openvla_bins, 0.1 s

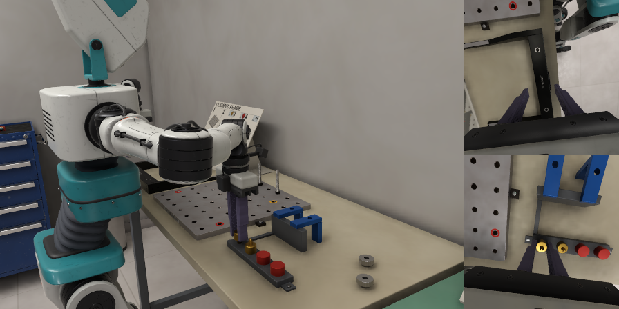R 17 198 987, 5 97 24, 48 19 -86, 27. L -373 -8 1561, 5 97 24, -86 16 -48, 69. Base. Camera 1337, -5 -97 -24

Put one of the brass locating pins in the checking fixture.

127 113 128 128 128 128 34 128 128 128 128 128 128 137 128 128 128
